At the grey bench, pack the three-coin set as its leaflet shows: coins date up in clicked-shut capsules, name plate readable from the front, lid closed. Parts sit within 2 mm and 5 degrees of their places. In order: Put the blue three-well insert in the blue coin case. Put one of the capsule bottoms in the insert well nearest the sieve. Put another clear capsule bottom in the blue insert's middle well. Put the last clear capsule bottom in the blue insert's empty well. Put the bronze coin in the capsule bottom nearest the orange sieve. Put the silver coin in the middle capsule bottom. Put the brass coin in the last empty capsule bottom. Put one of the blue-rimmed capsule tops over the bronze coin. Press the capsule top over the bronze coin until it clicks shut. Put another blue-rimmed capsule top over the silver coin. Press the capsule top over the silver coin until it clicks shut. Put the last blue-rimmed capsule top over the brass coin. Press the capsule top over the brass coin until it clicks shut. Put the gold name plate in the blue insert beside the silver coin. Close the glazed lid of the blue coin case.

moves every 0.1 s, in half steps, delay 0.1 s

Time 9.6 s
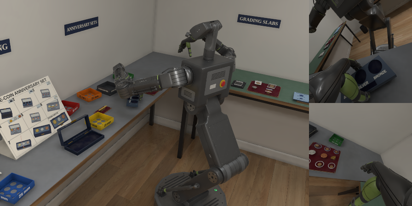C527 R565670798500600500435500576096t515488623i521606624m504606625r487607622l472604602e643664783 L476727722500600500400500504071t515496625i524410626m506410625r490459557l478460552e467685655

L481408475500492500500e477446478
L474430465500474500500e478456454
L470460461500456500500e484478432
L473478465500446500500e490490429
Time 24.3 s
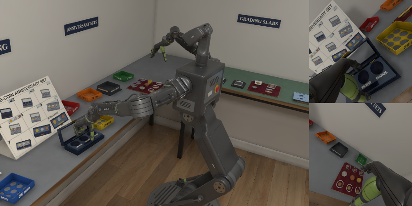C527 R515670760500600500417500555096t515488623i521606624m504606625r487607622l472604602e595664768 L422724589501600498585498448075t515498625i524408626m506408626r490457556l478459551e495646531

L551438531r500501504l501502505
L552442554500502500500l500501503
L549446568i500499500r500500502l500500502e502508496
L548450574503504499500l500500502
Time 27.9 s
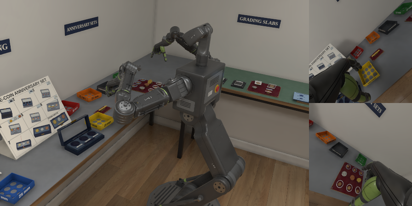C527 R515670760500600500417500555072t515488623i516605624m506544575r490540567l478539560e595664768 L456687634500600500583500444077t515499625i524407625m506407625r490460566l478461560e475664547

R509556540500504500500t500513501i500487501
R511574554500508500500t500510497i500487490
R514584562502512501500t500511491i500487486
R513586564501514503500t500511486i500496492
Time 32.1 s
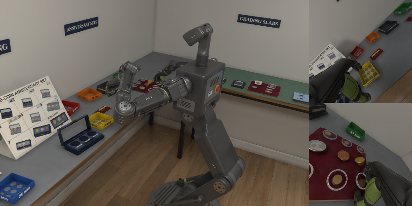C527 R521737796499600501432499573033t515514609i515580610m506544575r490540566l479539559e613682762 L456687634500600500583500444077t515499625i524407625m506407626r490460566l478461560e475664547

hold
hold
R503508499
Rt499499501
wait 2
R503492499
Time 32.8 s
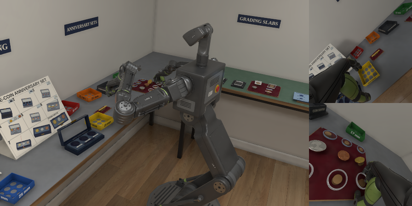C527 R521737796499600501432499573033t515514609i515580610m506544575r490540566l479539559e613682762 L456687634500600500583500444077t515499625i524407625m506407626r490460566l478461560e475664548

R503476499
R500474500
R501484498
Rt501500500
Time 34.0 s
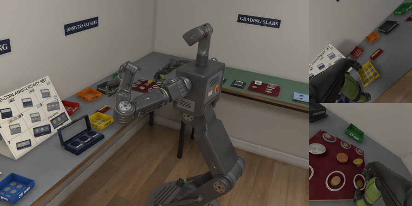C527 R521734796499600501432499573025t516518608i516574608m506544574r490540566l478539560e614681762 L456687634500600500583500444077t515499625i524407625m506407626r490460566l478461560e475664547

Rt500502499i500498499l500500499
Rt501504499i501496498m500500497r500500497l501500497
Rt501505499i501495498
Ri501494498m500500497r500500497
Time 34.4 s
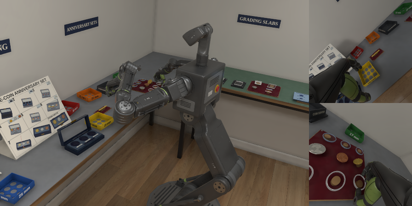C527 R521734796499600501432499573025t516519607i516573608m506544574r490540566l479539559e614681762 L456687634500600500583500444077t515499625i524407625m506407626r490460566l478461560e475664547

Rm500500497r500500497l501500497
Rm500500497r500500497
Rt500505498m500500497
Rm500500497r500500497l500500498
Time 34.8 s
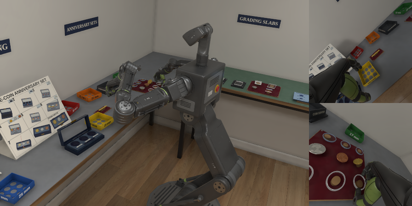C527 R521734796499600501432499573025t517519607i517573608m506544570r490540562l479539555e614681762 L456687634500600500583500444077t515499625i524407625m506407625r490460566l478461560e475664547

R501496498
R501490498m500500497r500501497l500500498
R501480498
R503464499m500500497r500501498l500501498
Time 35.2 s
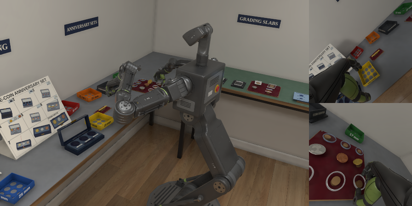C527 R521733796499600501432499573025t517519607i517573608m506544566r490540559l479539553e614681762 L456687634500600500583500444077t515499625i524407625m506407626r490460566l478461560e475664547

R499450497500502500500
R494436486500510500500
R485430471501516498500m500501499r499501499l500501499
R479440461502522496500
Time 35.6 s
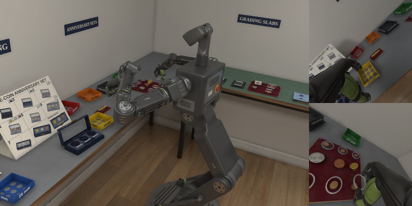C527 R520722795499600501435499576025t517519607i517573608m506544564r490541557l479540552e613678763 L456687634500600500583500444077t515499625i524407625m506407626r490460566l478461560e475664547

R475454455503528495500
R475462455503532495500r500502499l500501500
R475462455502532496500
R474460452502528496500
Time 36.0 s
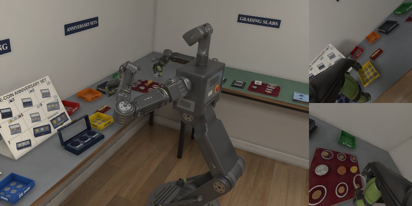C527 R515712786503600502453499588025t517519607i517573608m506545563r490543556l478541551e603679764 L456687634500600500583500444077t515499625i524407625m506407625r490460566l478461560e475664548

R474462452500524496500e432490503
R481468462500516496500e451478505
R488476474e469474505
R495486487500502500500e488484503
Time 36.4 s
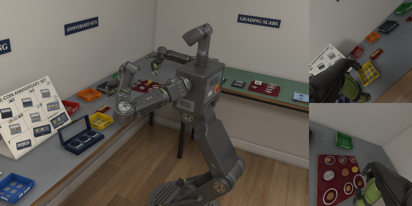C527 R510705777505600503466499594025t517519607i517573608m506545563r490543556l478542551e590678765 L456687634500600500583500444077t515499625i524407625m506407626r490460566l478461560e475664548

hold
hold
hold
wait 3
R503500499
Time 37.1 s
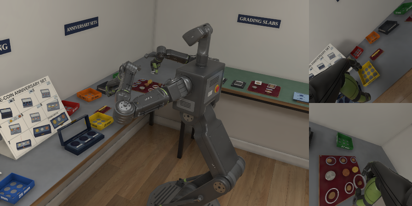C527 R510704776505600503467499594025t517519607i517573608m506545563r490543556l478542551e589675765 L456687634500600500583500444077t515499625i524407625m506407626r490460566l478461560e475664547

hold
hold
hold
B500502503
B499507511
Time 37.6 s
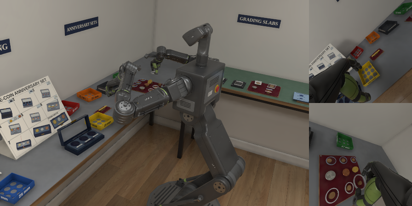C527 R510704776505600503467499594025t517519607i517573608m506545563r490543556l478542551e589676765 L456687634500600500583500444077t515499625i524407625m506407625r490460566l478461560e475664547

B497516523
B496525535
B495532547
B493538556
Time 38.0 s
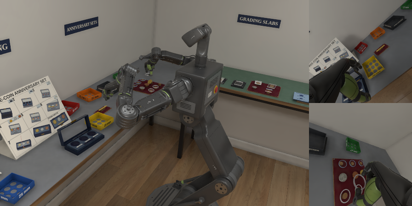C527 R496705764505600502459500591025t517519607i517573608m506545563r490543556l478542551e579676760 L454686618500600499587500450077t515499625i524407625m506407625r490460566l478461560e478664536

B491544564
B490548570
B490551576
B489553579
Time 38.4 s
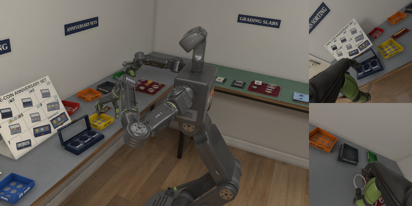C527 R466704727504600504442500582025t517519607i517573608m506545563r490543556l478542551e549676742 L453687576500600499595500468077t515499625i524407625m506407625r490460566l478461560e492664503

B489553579
B489552577
B489550574
B490546569
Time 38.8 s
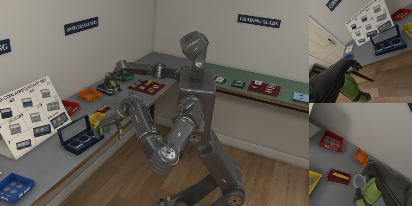C527 R440704678504600505425499566025t517519607i517573608m506545563r490543556l478542551e518676712 L463687528500600500600500491077t515499625i524407625m506407626r490460566l478461560e518664466

B492541562
B494535553
B495529542
B496521531
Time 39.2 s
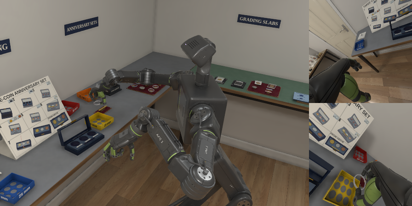C527 R429704637502600506414499552025t517519607i517573608m506545563r490543556l478542551e498676682 L478687493500600500600500509077t515499625i524407625m506407625r490460566l478461560e544664441

B498513519
hold
hold
R502502501 B500500500
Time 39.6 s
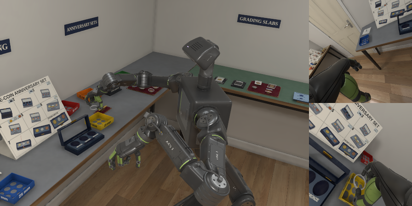C527 R427704626502600506412499548025t517519607i517573608m506545563r490543556l478542551e493676672 L483687485500600500599500513077t515499625i524407625m506407626r490460566l478461560e554664434

R510512480500504500500e489494490
R522522455503512499500e477488478
R528530442503522499500e466486464
R526536441504530497500e458488449
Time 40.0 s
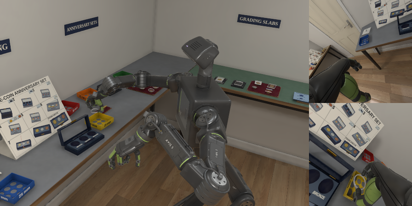C527 R430708621503600506415499553025t517519607i517573608m506545563r490543556l478542551e491674670 L483687485500600500599500514077t515499625i524407625m506407625r490460566l478461560e554664434

R524536445504536495500e457492442
R523534449504536495500e459492438
R518544453502534496500e465498439
R512552457502530496500e472502442
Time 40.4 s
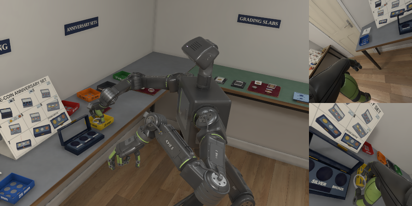C527 R435716609508599508431500572025t517519607i517573608m506545563r490543556l478542551e482672658 L482687485500600500599500514077t515499625i524407625m506407626r490460566l478461560e554664433

R497548479501518498500e482496463
R484538501e493492488
R483524512500502500500e496488498
R490514511e496488498
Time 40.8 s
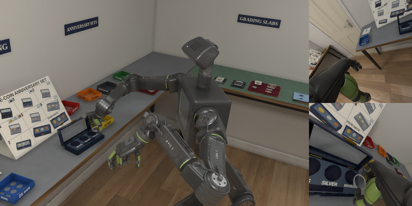C527 R433726605510599508440500580025t517519607i517573608m506545563r490543556l478542551e478672650 L483687485500600500599500514077t515499625i524407625m506407626r490460566l478461560e555664433

hold
hold
hold
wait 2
R488510497e494494488
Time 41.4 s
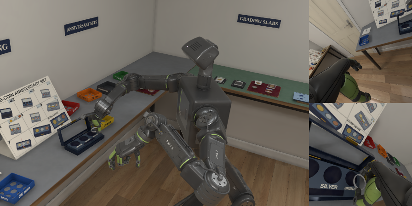C527 R433728606510599508440500580025t517519607i517573608m506545563r490543556l478542551e478670650 L483687485500600500599500514077t515499625i524407625m506407626r490460566l478461560e554664433

R476518490e489488477
R479518488
R488512492
R497508496
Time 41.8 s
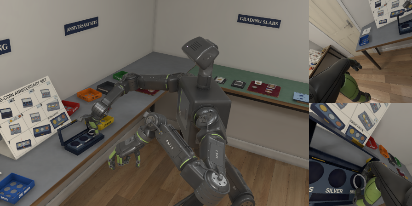C527 R429731604510599508440500580025t517519607i517573608m506545563r490543556l478542551e476669646 L483687485500600500599500514077t515499625i524407625m506407625r490460566l478461560e554664433

R500504500
R499502502
R497500501
R498498499
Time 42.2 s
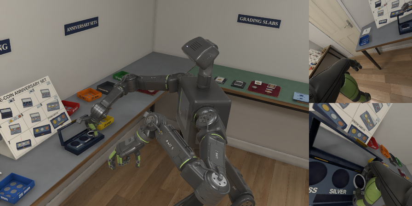C527 R428732603510599508440500580025t517519607i517573608m506545563r490543556l478542551e476670645 L483687485500600500599500514077t515499625i524407625m506407626r490460566l478461560e555664433

R500498500
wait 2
Rt499502499i500497499
Rt499500500i500499500
Rt500498500i500502500
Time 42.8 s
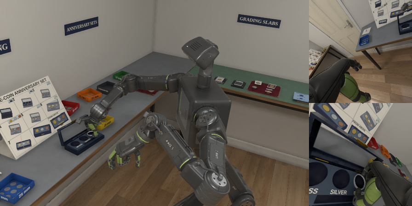C527 R428732603510599508440500580025t517519607i516573608m506545563r490543556l478542551e476670645 L483687485500600500599500514077t515499625i524407625m506407625r490460566l478461560e554664433

Rt499496502i500504500
Rt500497501i499505500m500500501r500499501l500500501
Rt500499500m500499505r500498504l501498503
Rt499500499
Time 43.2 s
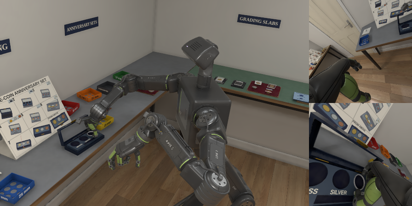C527 R427732603510599508440500580029t516516608i516577608m506545563r490543556l478542551e476670645 L483687485500600500599500514077t515499625i524407625m506407625r490460566l478461560e554664433

Rt500500499m500499505r500499504l501498503
R501494503m500500505r500499504l501498503
R502486501m500500505r500499505
R511472496m500500504r500499504l500500502e498480504
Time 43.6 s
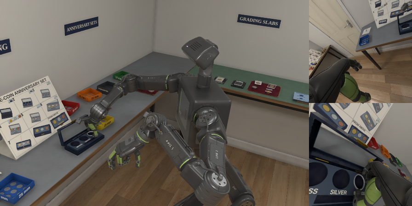C527 R427732603510599508440500580029t516516607i516578608m506543569r490541561l479539555e476670645 L483687485500600500599500514077t515499625i524407625m506407625r490460566l478461560e554664433

R523458489m500500503r500500502l500500502e494460499
R521446497499492502500t499497503i499502503r500500502e499450515
R507434517496480503500l500500502e508448535
R492436534496470503500
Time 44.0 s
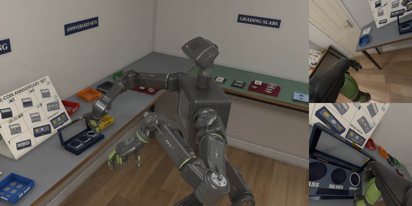C527 R430724602509599508438499579030t516516607i516579609m506543574r490540565l479538558e475662646 L483687485500600500599500514077t515499625i524407625m506407625r490460566l478461560e555664433

R483446540496464503500t500499500
R478452541496464503500l500501501
R475452543496464505500
R476454540496470505500
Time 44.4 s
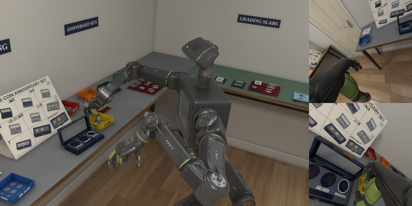C527 R427712609505600507421500561033t515513609i515580611m506543574r490540566l478539559e480655658 L483687485500600500599500514077t515499625i524407625m506407625r490460566l478461560e554665433

R482462533497482501500
R489474523500492500500
hold
hold
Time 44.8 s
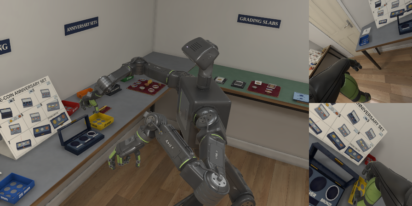C527 R422705616503600506413500548033t515513609i515580611m506543574r490540566l478539560e485651666 L483687485500600500599500514077t515499625i524407625m506407625r490460566l478461560e554665433

hold
hold
hold
B500496494
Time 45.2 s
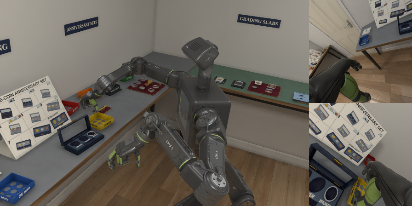C527 R422704616503600506413499548033t515513609i515580611m506543574r490540566l478539560e486651666 L483687485500600500599500514077t515499625i524407625m506407625r490460566l478461560e554665433

B500488483
B499478470
B498470458
B497463447
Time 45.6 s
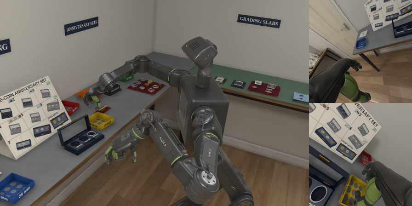C527 R425704630503600507416499554033t515513609i515580611m506543574r490540566l478539560e490651674 L477687495500600500600500507077t515499625i524407625m506407626r490460566l478461560e547665439

B497457438
B496452432
B495448427
B495445423
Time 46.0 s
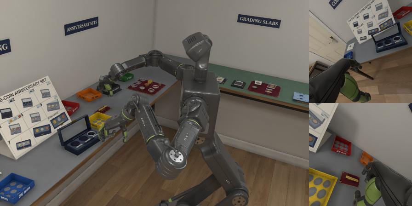C527 R439705676504600505427499569033t515513609i515580611m506543574r490540566l478539560e509651704 L465687534500600500599500488077t515499625i524407625m506407626r490460566l478461560e524665462

B495445421
B495446422
B495447425
B495451431
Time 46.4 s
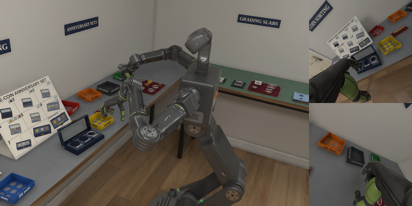C527 R468705727505600504445500584033t515513609i515580611m506543574r490540566l478539560e543651738 L460687583500600500594500466077t515499625i524407625m506407625r490460566l478461560e502665498

B496456437
B497462445
B498469456
B498477468
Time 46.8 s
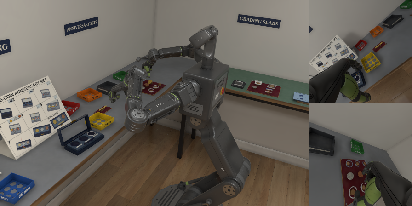C527 R498705760506600503461500592033t515513609i515580611m506543574r490540566l478539560e575651759 L465686620500600499586500450077t515499625i524407625m506407625r490460566l478461560e489665532

B499486480
B500494491
hold
hold
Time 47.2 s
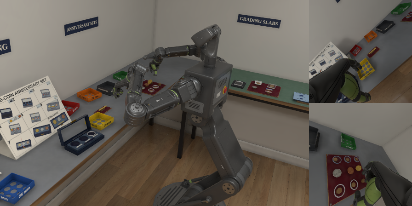C527 R508705769506600503466500594033t515513609i515580611m506543574r490540566l478539560e588651764 L467687630500600499584500445077t515499625i524407625m506407625r490460566l478461560e487665544

hold
hold
hold
R512514512499494502500
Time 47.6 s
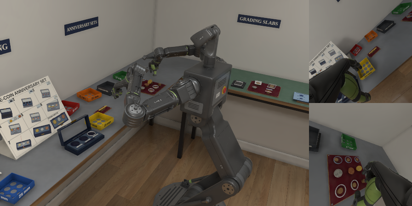C527 R507705768506600503466499594033t515513609i515580611m506543574r490540566l478539560e587651764 L466687630500600500584500445077t515499625i524407625m506407626r490460566l478461560e487665544

R518532522499488502500
R524540529498480504500
R523540531499472506500
R524538529499468506500
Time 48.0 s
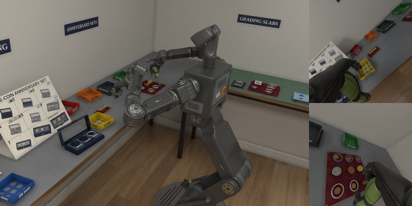C527 R510711773504600502455500590033t515513609i515580611m506543574r490540566l478539560e594654766 L466687630500600500584500445077t515499625i524407625m506407625r490460566l478461560e487665544

R523538527497468505500
R521542526497470505500
R517550524498472504500
R510546516499482502500
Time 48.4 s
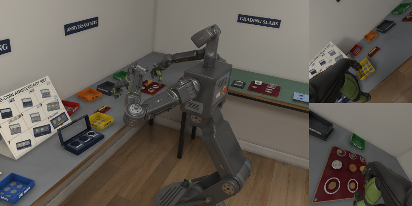C527 R514721779500600501436499577033t515513609i515580611m506543574r490540566l478539560e605658767 L467687630500600500584500445077t515499625i524407625m506407625r490460566l478461560e487665544

R506538505
R503526499
R501514498
hold
